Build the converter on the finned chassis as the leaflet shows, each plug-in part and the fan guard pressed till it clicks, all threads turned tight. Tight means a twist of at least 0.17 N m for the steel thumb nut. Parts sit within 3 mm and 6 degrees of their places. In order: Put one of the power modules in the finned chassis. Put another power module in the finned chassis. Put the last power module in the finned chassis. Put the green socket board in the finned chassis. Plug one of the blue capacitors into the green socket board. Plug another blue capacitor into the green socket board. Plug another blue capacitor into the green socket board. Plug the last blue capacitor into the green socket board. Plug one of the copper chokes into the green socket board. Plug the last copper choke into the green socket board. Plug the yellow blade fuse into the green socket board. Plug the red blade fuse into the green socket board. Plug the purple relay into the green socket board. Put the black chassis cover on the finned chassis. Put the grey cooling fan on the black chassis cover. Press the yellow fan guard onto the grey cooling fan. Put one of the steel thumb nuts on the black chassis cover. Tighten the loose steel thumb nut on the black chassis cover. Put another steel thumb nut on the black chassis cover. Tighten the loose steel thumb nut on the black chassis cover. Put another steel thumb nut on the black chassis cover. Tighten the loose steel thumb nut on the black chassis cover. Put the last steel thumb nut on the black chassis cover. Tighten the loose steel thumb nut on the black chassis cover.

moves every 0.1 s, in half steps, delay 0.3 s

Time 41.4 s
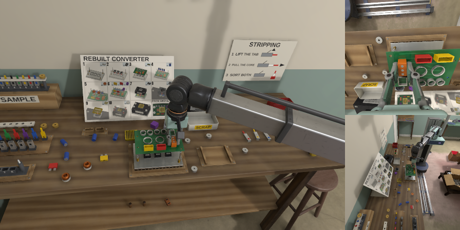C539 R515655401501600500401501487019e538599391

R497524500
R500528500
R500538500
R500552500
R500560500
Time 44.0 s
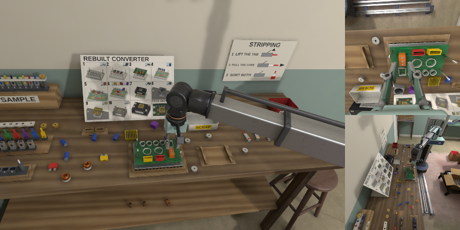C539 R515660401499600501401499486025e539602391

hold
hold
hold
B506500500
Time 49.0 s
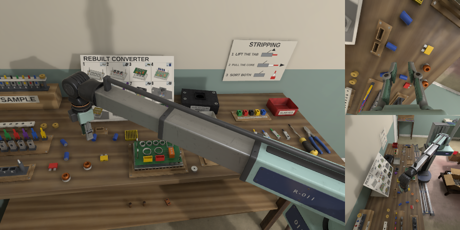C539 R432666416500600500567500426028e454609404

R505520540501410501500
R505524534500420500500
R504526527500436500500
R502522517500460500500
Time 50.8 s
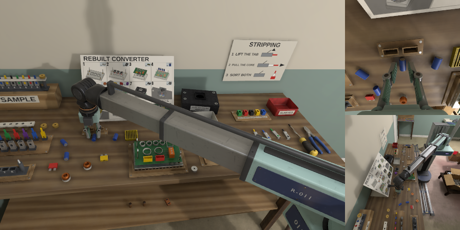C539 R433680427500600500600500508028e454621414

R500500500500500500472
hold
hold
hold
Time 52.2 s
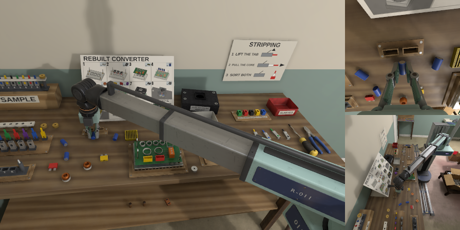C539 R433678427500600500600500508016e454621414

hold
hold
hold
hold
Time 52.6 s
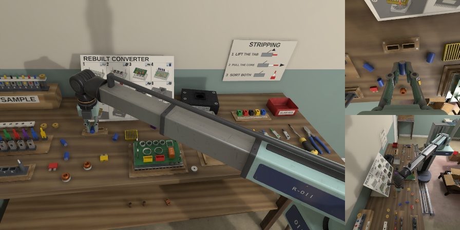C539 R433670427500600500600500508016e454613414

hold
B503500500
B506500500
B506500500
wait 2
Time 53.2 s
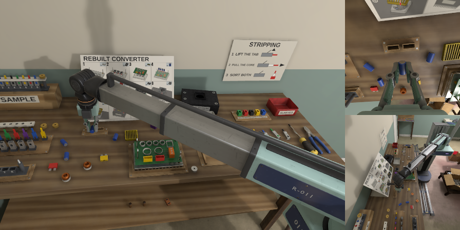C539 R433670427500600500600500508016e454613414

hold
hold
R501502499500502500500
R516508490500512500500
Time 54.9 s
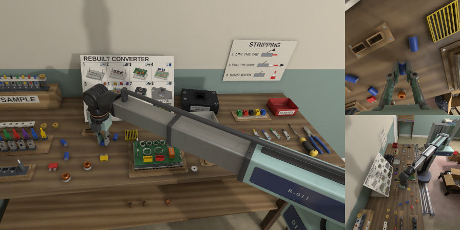C539 R445679418500600500596500473016e466620405

R501508501499502501500
R501518501
R501522501
R500520500
R500512500
R500506500
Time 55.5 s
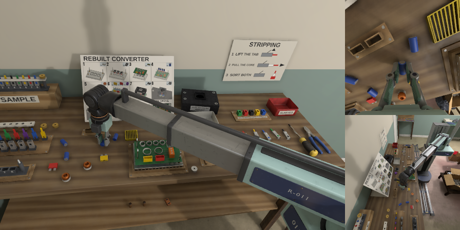C539 R445680418500600500596500473016e467621405

hold
hold
R500500500500500500510
hold
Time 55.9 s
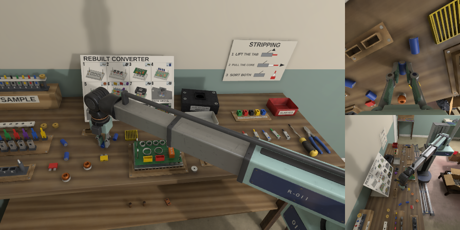C539 R445682418500600500596500472016e467624406

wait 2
R500498500497500500500
R501486504482502504500
R501472507464502509504
R503454514443502516500
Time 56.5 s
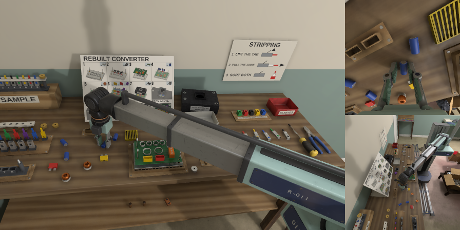C539 R445682418500600500596500472026e467624406

R503446514430500520500
R504452516433498520500
R504466513444496517500
R503482509464498512500
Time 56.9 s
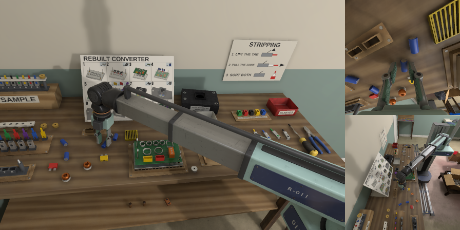C539 R446679419496599485596500472030e469621414

R501492504479498507500
hold
hold
hold
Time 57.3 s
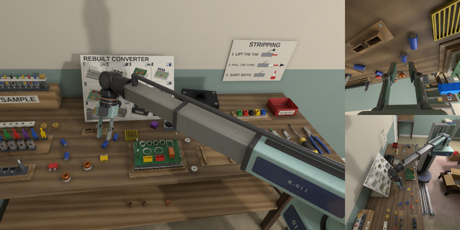C539 R446673421487589455596500473030e473621431

hold
R501520499
R506540497501500499500
R506552497
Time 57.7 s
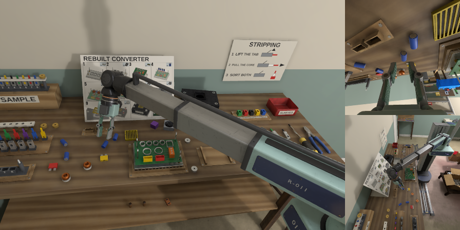C539 R446673422487586451596500473030e473622433

R504550499
R501536499
hold
hold
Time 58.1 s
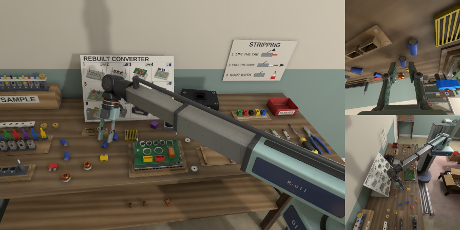C539 R447678421487587452596499473030e473626433

hold
R500500500500500500470
hold
hold
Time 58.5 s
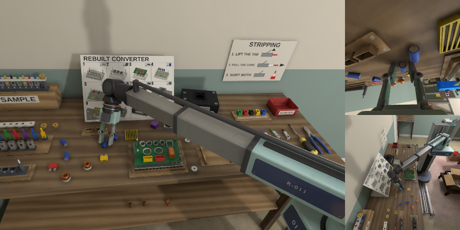C539 R447682421487587452596499473030e474630433

hold
hold
hold
hold
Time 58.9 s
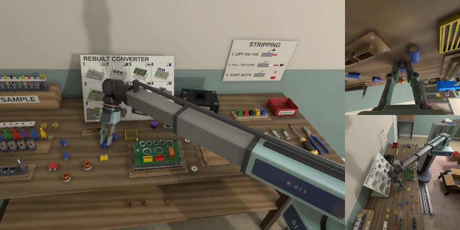C539 R447682421487587452596499473017e474630433

hold
R503476500503500500500
R507452499506500500500
R523426498517504495500
R543416492530508488500
R568422490549512481500
R589438486564514477500
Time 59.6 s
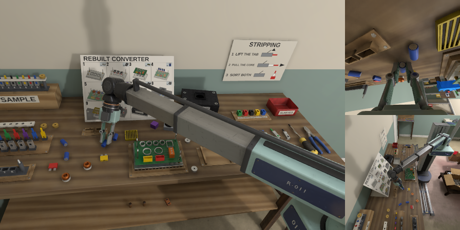C539 R447679421487587453596500473017e474627432

R602456485576514475500
R608468485581512472500
R611476485583510471500
R612478484584510469500
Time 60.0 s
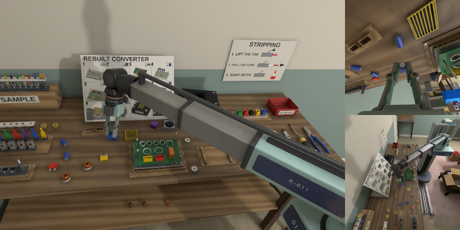C539 R454668420491594468595498469017e480612420

R612478484584506469500
R614476483584504469500
R614476483586502468500
R614476483584500466500
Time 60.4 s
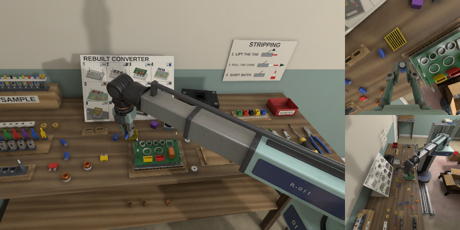C539 R473663417507599515592500462017e490607395

R609484481581498466500
R601496481573496466500
R577516485556496474500
R548534490536496482500
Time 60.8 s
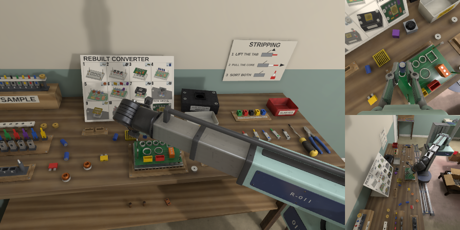C539 R491659415523580556592502460017e500613372

R524532496
hold
R503510500
hold
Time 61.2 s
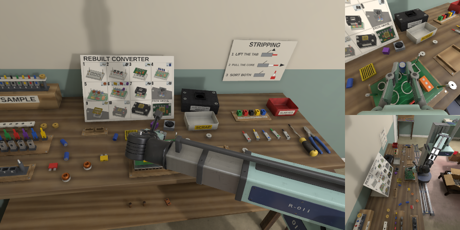C539 R504660412532553579593501462017e509627358

hold
hold
R500510500
R499518501500502500500
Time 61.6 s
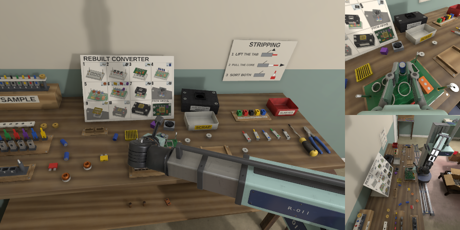C539 R505663412532550581593500463017e510631357

R499520501
R499518501
R500514500
R500512500
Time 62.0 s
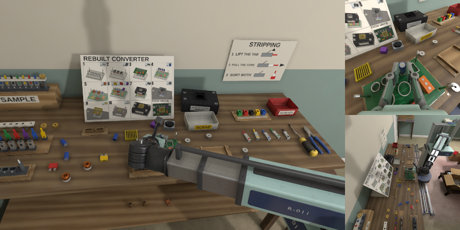C539 R505665412532550580593500463017e510632357

R500512500
R500514500
R500516500
R500516500
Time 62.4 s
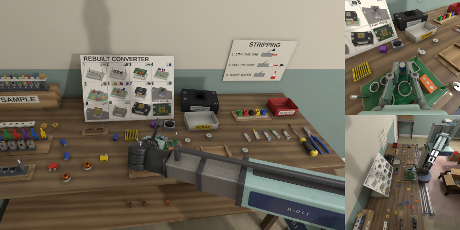C539 R505666412533549581593501462017e509634357

R500518500497500500500
R500518500
hold
R500512500
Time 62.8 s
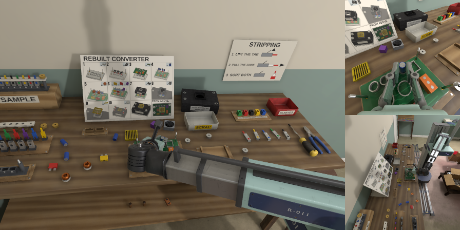C539 R505668412533549581593501462017e509635357

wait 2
R501506501
R501500501
R501494501
R500490500
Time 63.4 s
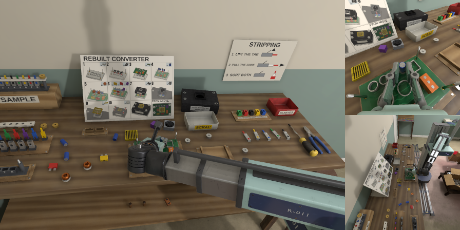C539 R505668412533548581593500462017e509636357

R500490500
R500492500
hold
hold
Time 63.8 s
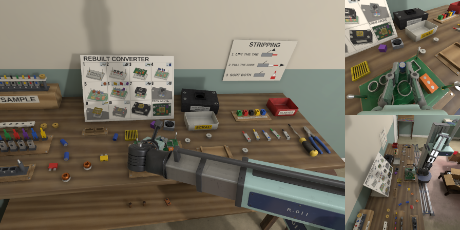C539 R505668412533550580593500462017e509635357

hold
R500504500
R500510500500500500510
R500510500500500500506
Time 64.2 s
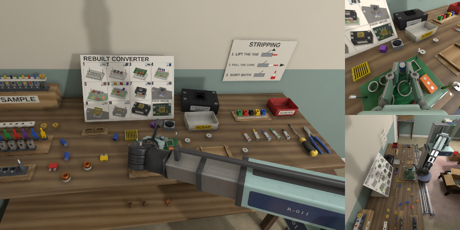C539 R505667412533550580593500462017e509634357

hold
hold
R500498500
R500478500
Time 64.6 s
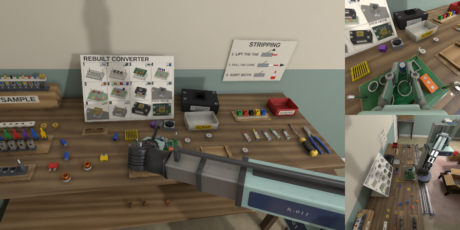C539 R505668412533550580593500462024e509635357

R497454500
R487432504491500503500
R471426511480500505500
R443450524459500509503
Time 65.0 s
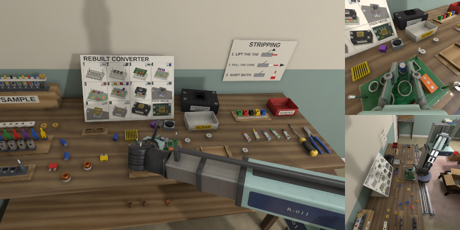C539 R505667412533550580593500462023e509634357

R417486535439500514500
R397518543426496518500
R389532546420494521500
R389536546419490522500
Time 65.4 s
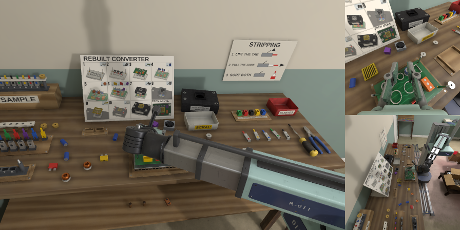C539 R500657414531561573593498462025e506622361

R387538544417486521504
R389538543417482524500
R389536543419480525500
R393536541420476527500
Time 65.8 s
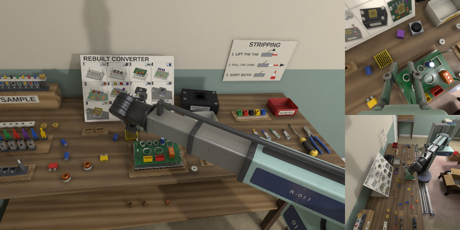C539 R483662421522588542594493467029e494612382

R396536542423476527500
R414536535434478524500
R434534527451482519500
R461526515470488512500
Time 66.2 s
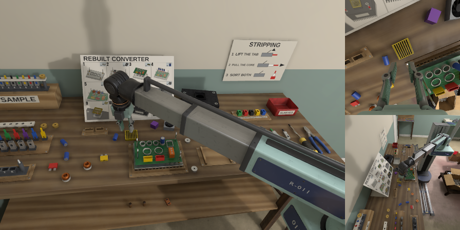C539 R466668428507600502598493481030e483610409

R481516507
hold
hold
hold
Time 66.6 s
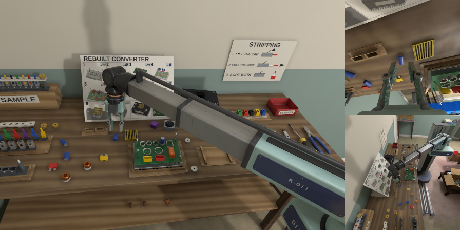C539 R456673432499597476600499491030e476616429

R499520499499500501500
R499538499
R497552500
R499550501
R500536500
